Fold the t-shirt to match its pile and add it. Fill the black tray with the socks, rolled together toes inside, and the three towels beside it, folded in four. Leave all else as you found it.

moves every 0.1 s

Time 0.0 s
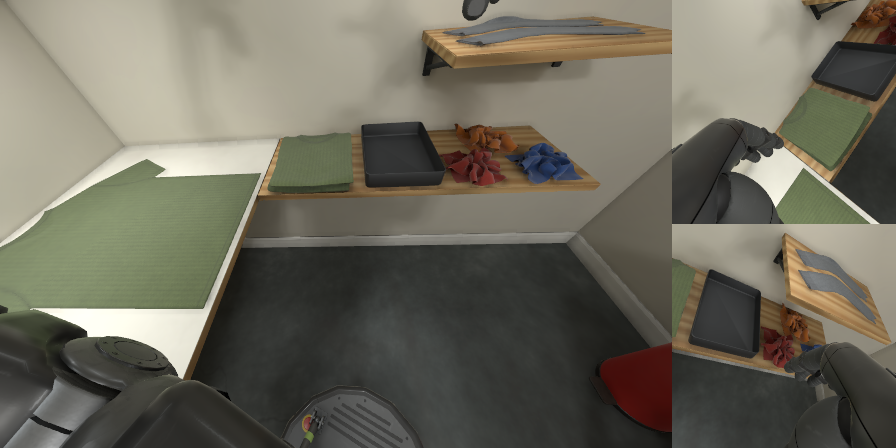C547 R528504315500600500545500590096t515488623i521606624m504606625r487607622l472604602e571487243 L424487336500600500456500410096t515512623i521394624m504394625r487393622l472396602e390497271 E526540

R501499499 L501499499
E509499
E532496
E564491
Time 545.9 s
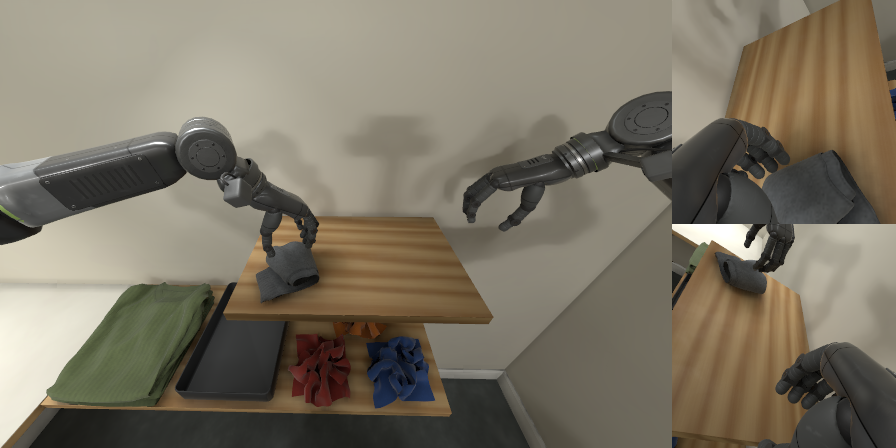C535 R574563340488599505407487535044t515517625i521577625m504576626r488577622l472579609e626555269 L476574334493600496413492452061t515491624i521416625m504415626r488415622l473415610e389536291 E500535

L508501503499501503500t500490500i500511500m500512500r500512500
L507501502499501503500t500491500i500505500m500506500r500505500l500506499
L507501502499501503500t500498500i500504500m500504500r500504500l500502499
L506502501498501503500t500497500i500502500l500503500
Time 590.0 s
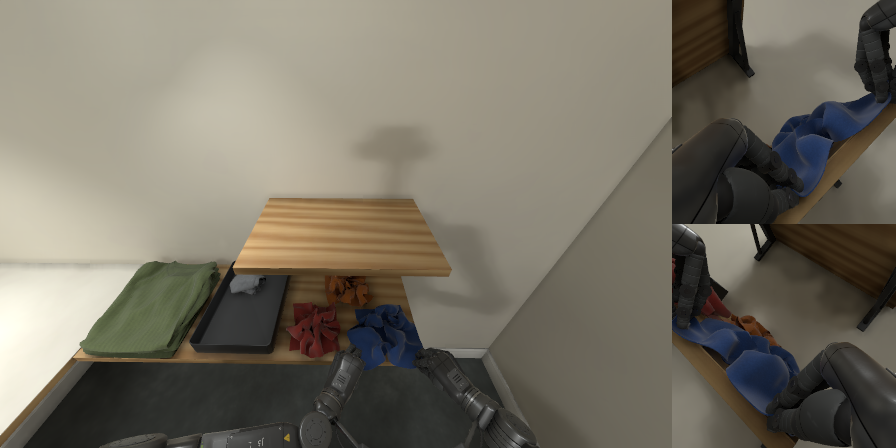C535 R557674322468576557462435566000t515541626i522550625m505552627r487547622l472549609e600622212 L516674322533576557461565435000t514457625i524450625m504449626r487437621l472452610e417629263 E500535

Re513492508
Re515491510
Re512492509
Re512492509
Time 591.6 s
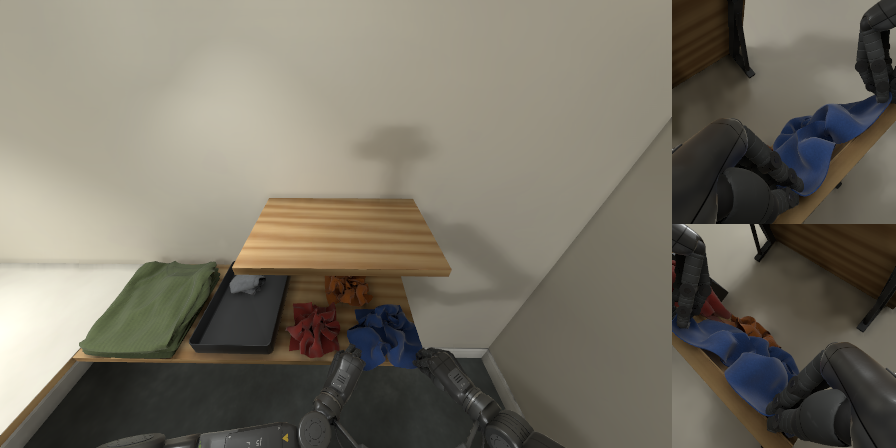C535 R557672321467576556462435566000t515541626i522550625m505552627r487547622l472549609e618607227 L515672321533576556461565435000t514457625i524451625m505449626r487439621l472452610e416629263 E500535

R502470497498498499500 L494470497e485490508
R502464497498498499500 L492464497498502501500m500507496r500501500
R503461498497497498500 L492462498497503501500
R503462499497496498500 L492462499496504502500
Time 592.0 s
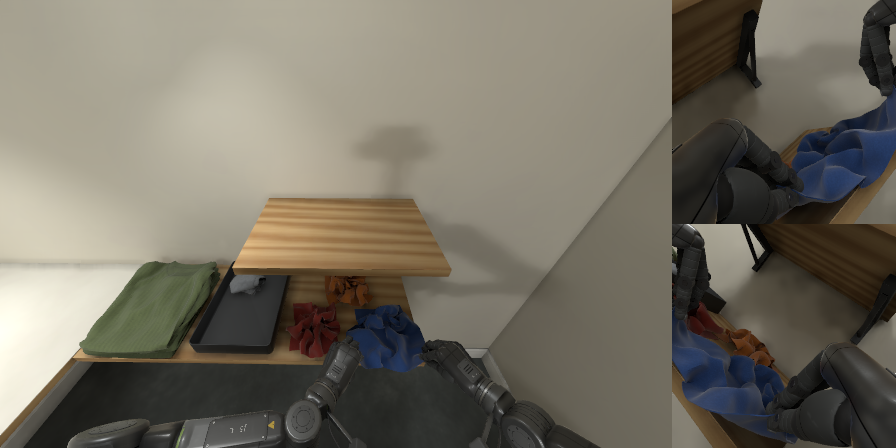C535 R559659320467579553459438567000t515541626i522550625m505552627r487547622l472549609e623600224 L512659320534578552458562434000t514457625i524451625m504449626r488440621l472452610e409624266 E500535

R503461500496496497500 L491461500496504502500e483481518
R502461500496496497500 L491461501496504503500e484478521
R502461499496496497500 L492461500496504503500e486477521
R502461500496496498500 L492461500496504503500e488477520
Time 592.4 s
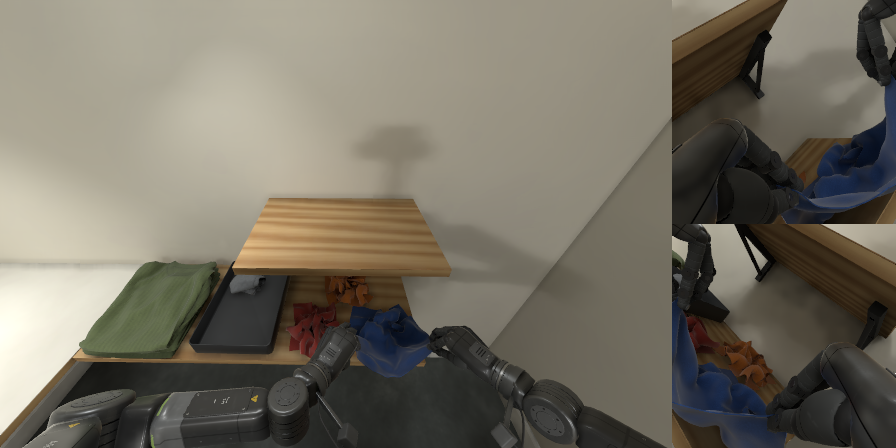C535 R560644319468582546452443567000t515541626i522550625m505552627r487547622l472549609e628590223 L509643320533582546452557433000t514457625i524451625m504449626r488440621l472452610e403616274 E500535

R502461500496496498500 L492461500496504502500e488476521
R501461501497496498500 L493462501496504502500
R500461501497496497500 L493462501497504502500
R500461502497496497500e509464508 L494461502497504503500
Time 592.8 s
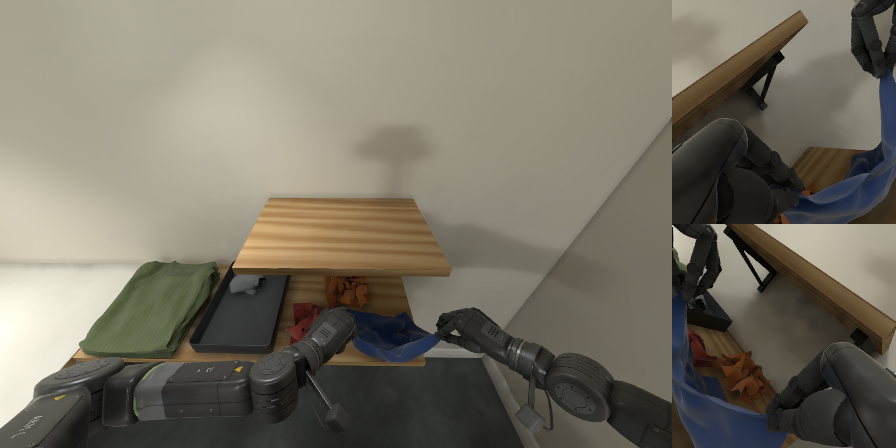C535 R561628319468586541447448567000t515541626i522550625m505552627r487547622l472549609e633577224 L507628319533585540447552433000t514457624i524451625m504449626r488440621l472452610e398607282 E500535

R500461502497496498500e506472504 L494461502497504503500
R499461502497496498500 L494461502497504502500
R500461502497496498500 L494461502497503502500
R500460502498497497500 L495461502497503502500e496467519
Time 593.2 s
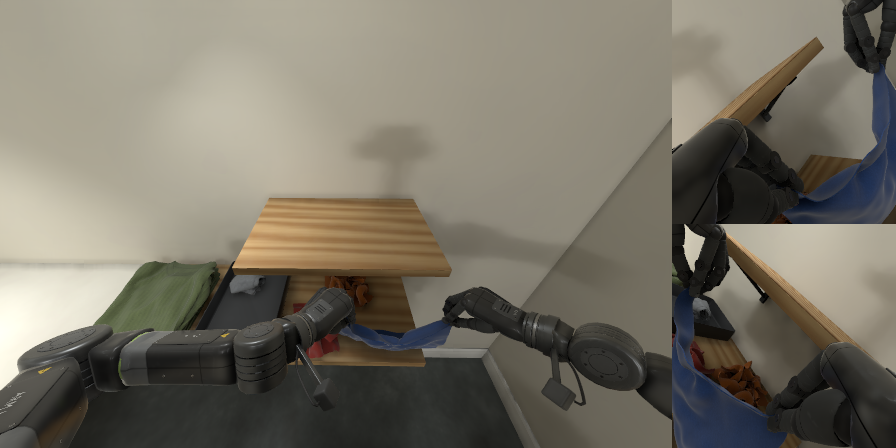C535 R562613320469588535442453566000t515541626i522550625m505552627r487547622l472549609e634571224 L505613320532588535442547434000t514457624i524451625m504449626r488440621l472452610e396596289 E500535

R500460503498497497500 L495461503498504503500
R499462503498497498500 L495462504498504502500
R499467504498497498500 L496467503498503502500
R499472503498497498500 L497472503498502502500
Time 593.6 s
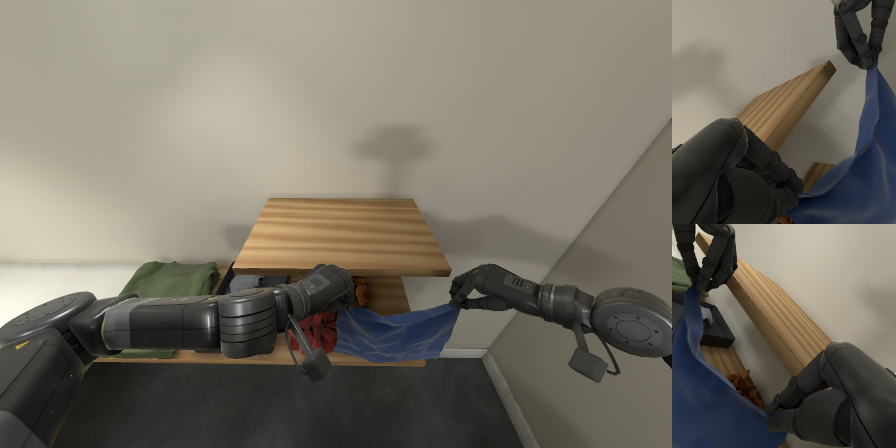C535 R562601321470590532438456565000t515541626i522550625m505552627r487547622l472549609e634570226 L504601321531590532438544435000t514457624i524451625m504449626r488440621l472452610e395583295 E500535

R499479502 L497479502498502501500
R499485501499499499500 L498485502
hold
L498497500500500500500
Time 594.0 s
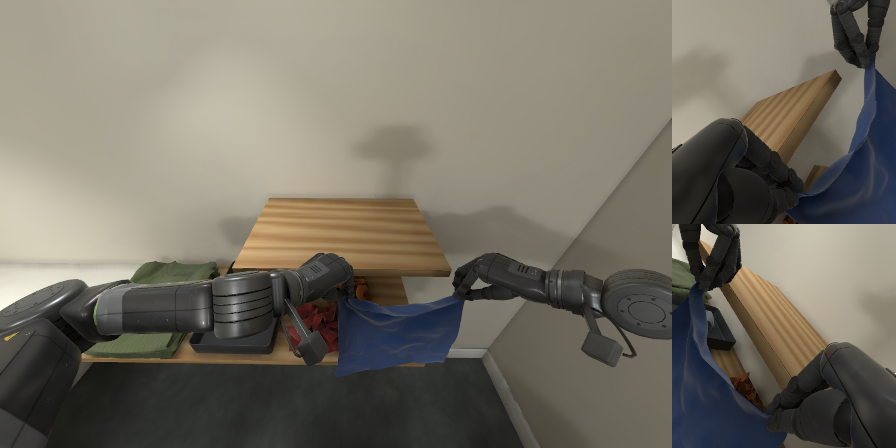C535 R562594321471591530436458565000t515541626i522550625m505552627r487547622l472549609e635568228 L503594322530591529436542436000t514457624i524451625m504449626r488440621l472452610e395578297 E500535

hold
R499499500
hold
hold
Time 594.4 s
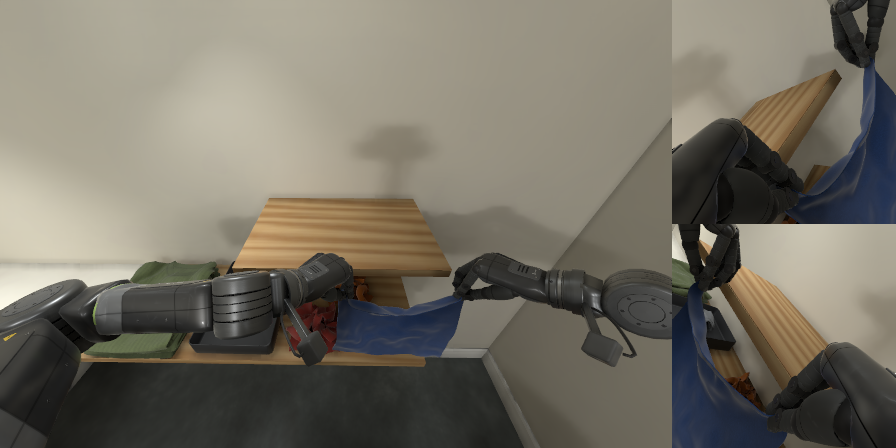C535 R562594321471591530436458565000t515541626i522550625m505552627r487547622l472549609e635568228 L503594322530591529436542436000t514457624i524451625m504449626r488440621l472452610e395578297 E500535

hold
hold
hold
hold
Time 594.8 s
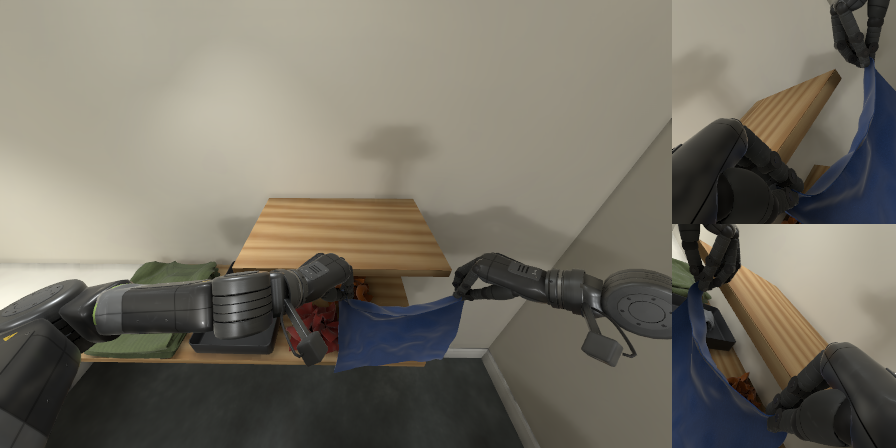C535 R562594321471591530436458565000t515541626i522550625m505552627r487547622l472549609e635568228 L503594322530591529436542436000t514457624i524451625m504449626r488440621l472452610e395578297 E500535

hold
hold
hold
hold
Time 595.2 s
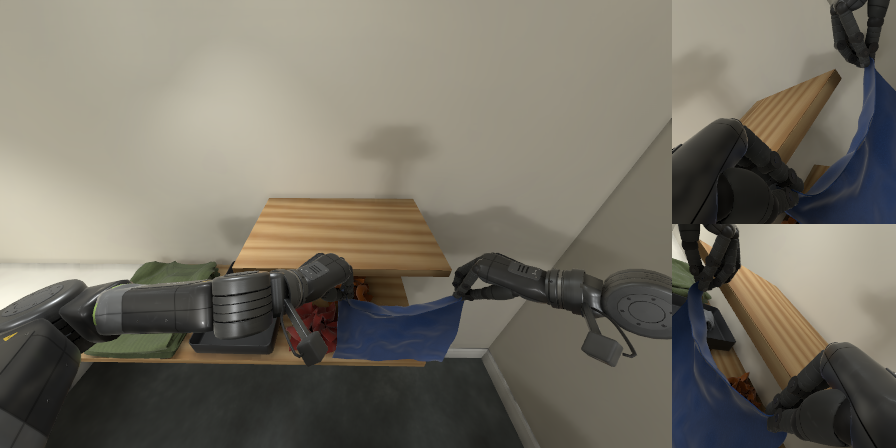C535 R562594321471591530436458565000t515541626i522550625m505552627r487547622l472549609e635568228 L503595322530591529436542436000t514457624i524451625m504449626r488440621l472452610e395578297 E500535

hold
hold
hold
hold
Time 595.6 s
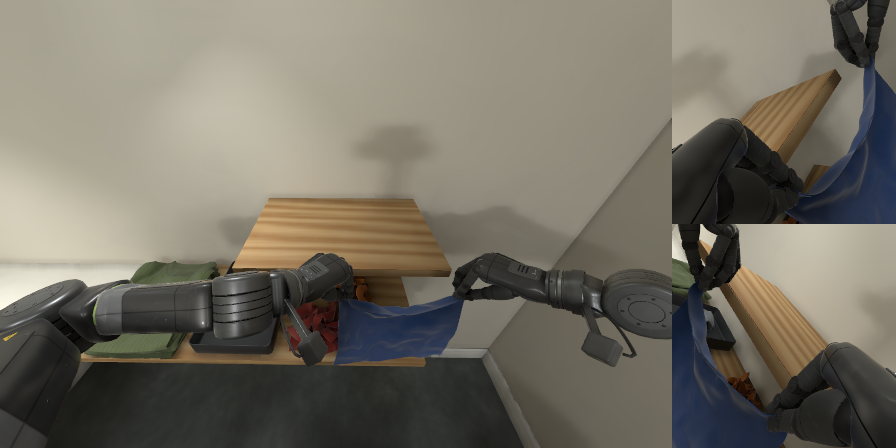C535 R562594321471591530436458565000t515541626i522550625m505552627r487547622l472549609e635568228 L503595322530591529436542436000t514457624i524451625m504449626r488440621l472452610e395578297 E500535

hold
hold
hold
hold
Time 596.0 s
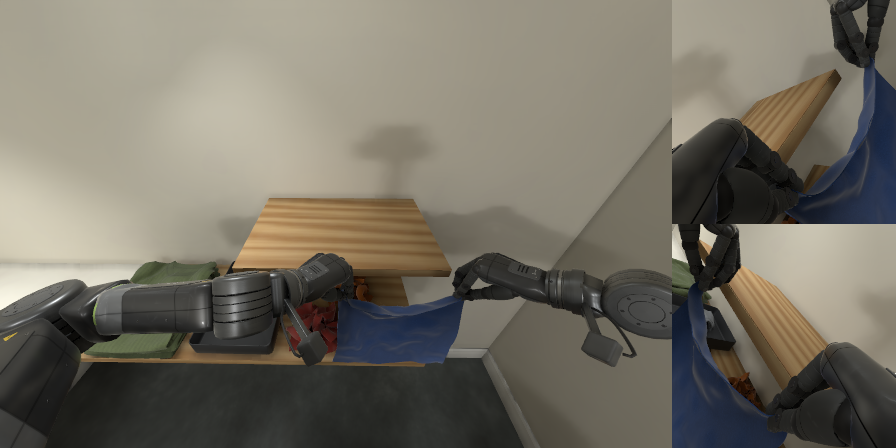C535 R562594321471591530436458565000t515542626i522550625m505552627r487547622l472549609e635568228 L503594322530591529436542436000t514457624i524451625m504449626r488440621l472452610e395578297 E500535

hold
hold
hold
hold
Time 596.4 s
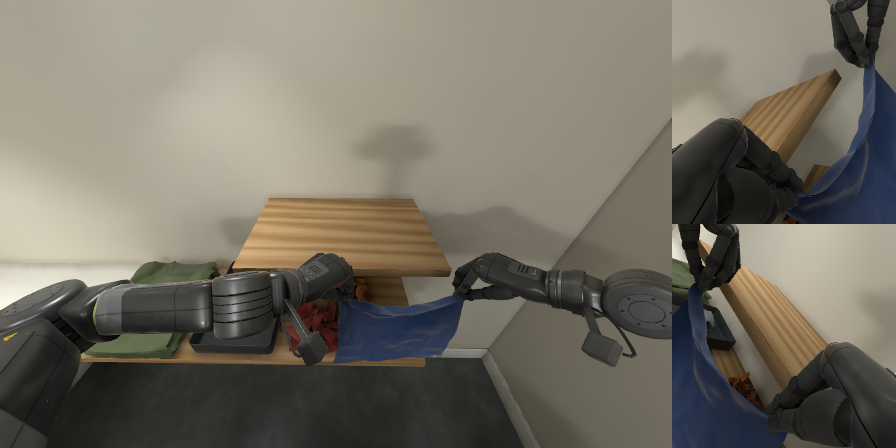C535 R562594321471591530436458565000t515542626i522550625m505552627r487547622l472549609e635568228 L503594322530591529436542436000t514457624i524451625m504449626r488440621l472452610e395578297 E500535

hold
hold
hold
hold
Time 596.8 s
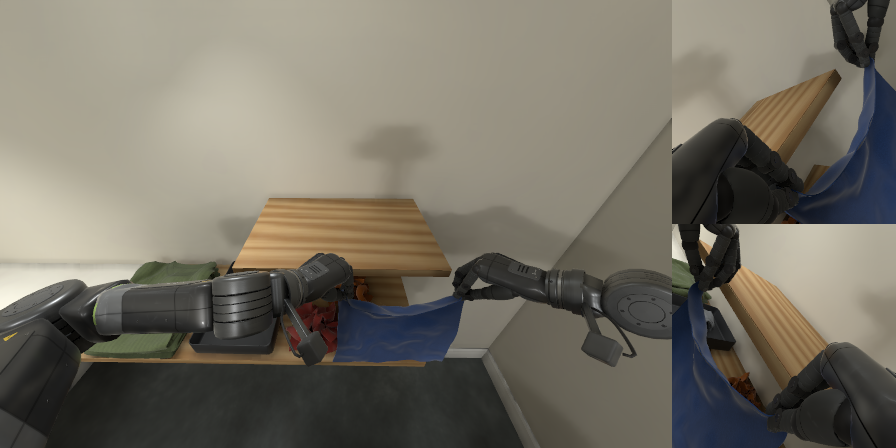C535 R562594321471591530436458565000t515542626i522550625m505552627r487547622l472549609e635568228 L503594322530591529436542436000t514457624i524451625m504449626r488440621l472452610e395578297 E500535

hold
hold
hold
hold
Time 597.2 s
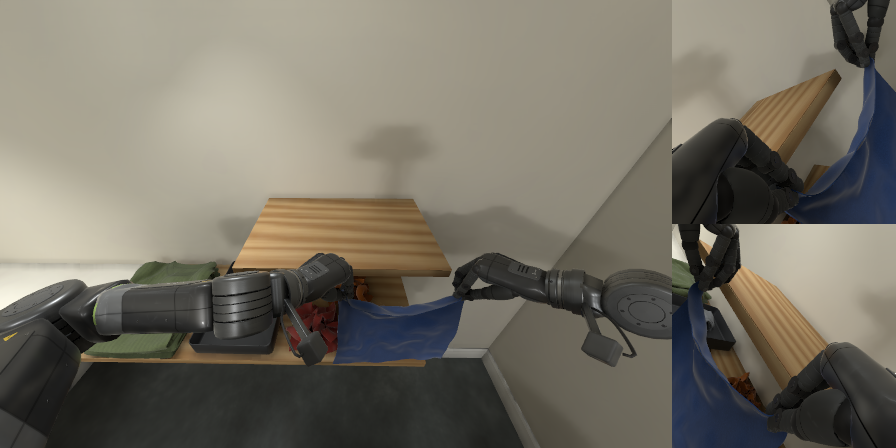C535 R562594321471591530436458565000t515542626i522550625m505552627r487547622l472549609e635568228 L503594322530591529436542436000t514457624i524451625m504449626r488440621l472452610e395578297 E500535

hold
hold
hold
hold
R494495500 L493495500
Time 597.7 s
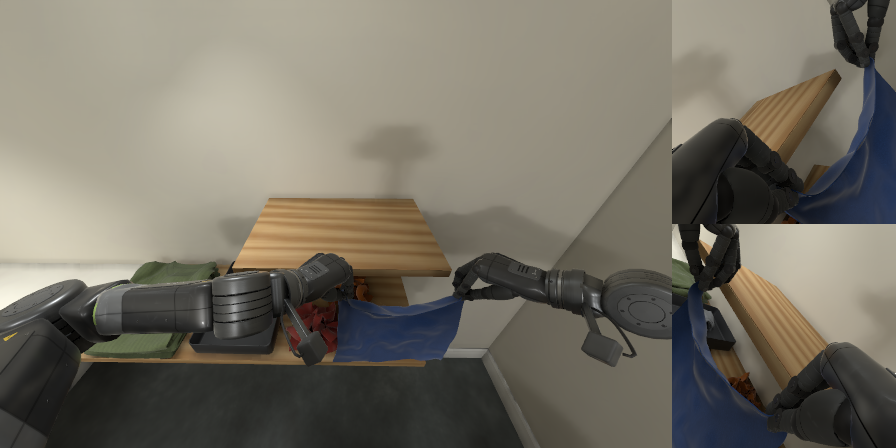C535 R562594321471591530436458565000t515542626i522550625m505552627r487547622l472549609e635568228 L503594322530591529436542436000t514457624i524451625m504449626r488440621l472452610e395578297 E500535

R488490500 L487490500
R481485501 L479485501500500501500
R478482502 L474483502e478478486
R476482503 L473483503e475479482
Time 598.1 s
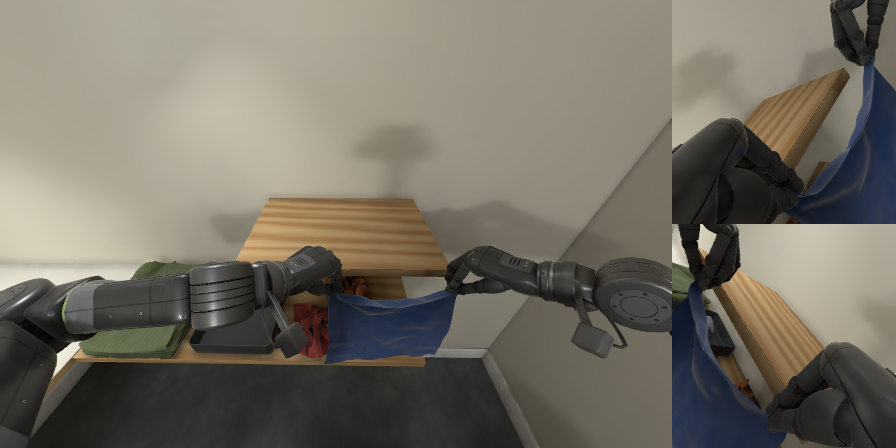C535 R556590322471591530436458565000t515542626i522550625m505552627r487547622l472549609e635561233 L496590322529591529436541436000t514457624i524451625m504449626r488440621l472452610e388573293 E500535

R476483504499500500500 L473484504
R476485504 L473485504499501501500
R476487505 L473486505
R475488507 L473488507500500500500
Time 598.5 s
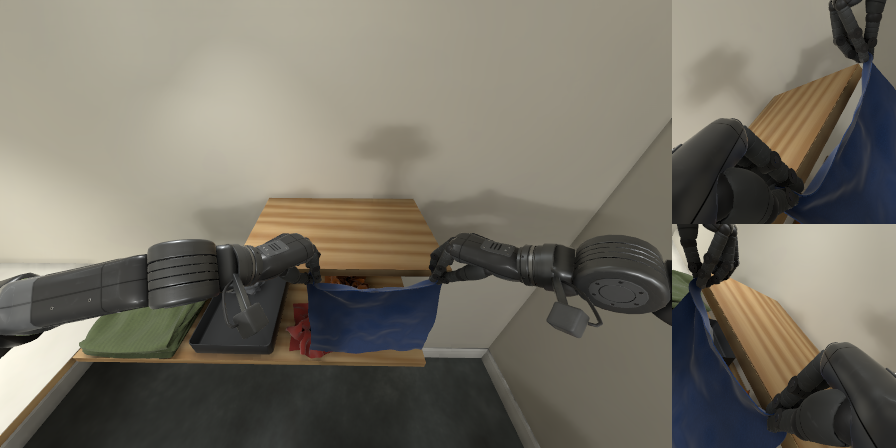C535 R547584324471591529436459565000t515542626i522550625m505552627r487547622l472549609e635549242 L486584324529591529435540436000t514457624i524451625m504449626r488440621l472452610e379566284 E500535

R473490509e490468529 L472490509
R472491513501501500500 L470491513
R473492516 L471492517501499499500
R478493519501501501500 L477494520
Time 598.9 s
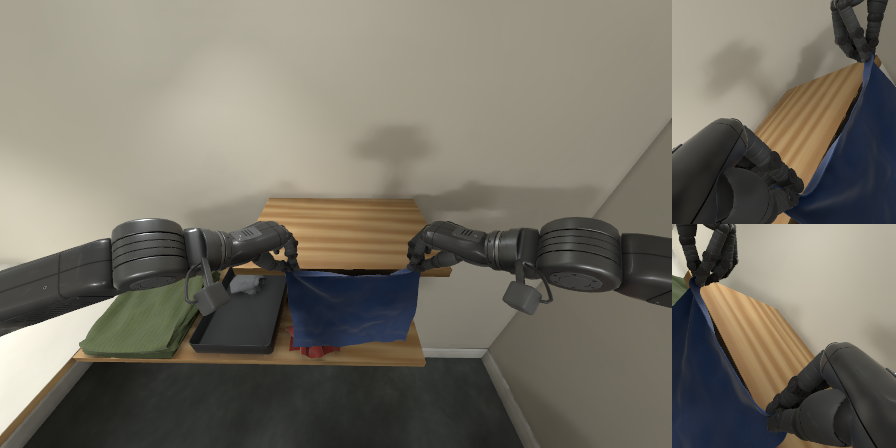C535 R537580329471591529436459565000t515542626i522550625m505552627r487547622l472549609e630536255 L475580329529591529436542436000t514457624i524451625m504449626r488440621l472452610e372563275 E500535

R485496521502502501500 L485496521501498499500
R493498523502503502500 L493498523501497499500
R498499525503504502500 L497499525502496498500
R501499528503504503500 L499500528503496498500
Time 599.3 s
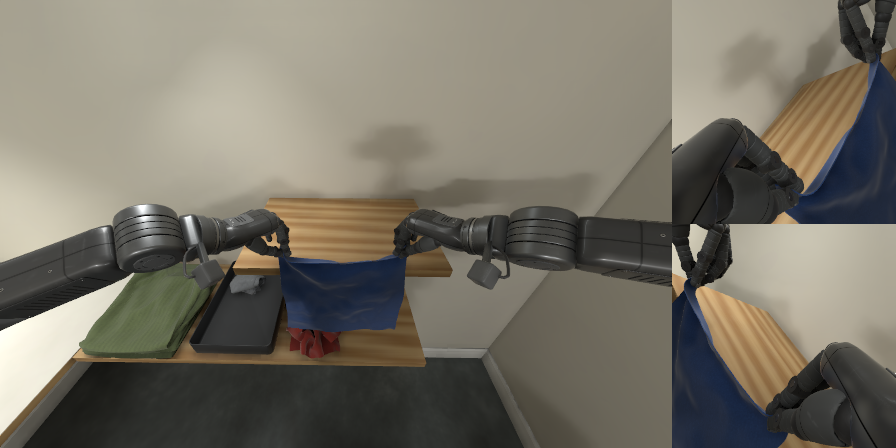C535 R533580338471590532440456567000t515542626i522550625m505552627r487547622l472549609e626533263 L471580338530590532439544434000t514457624i524451625m504449626r488440621l472452610e372564274 E500535

R501499530503504503500 L500500530503496498500
R500499532503504502500e490498518 L500499531503496498500
R499499532503504502500e489496518 L500499531503496498500
R500499531503504502500e489497517 L499499531503496498500
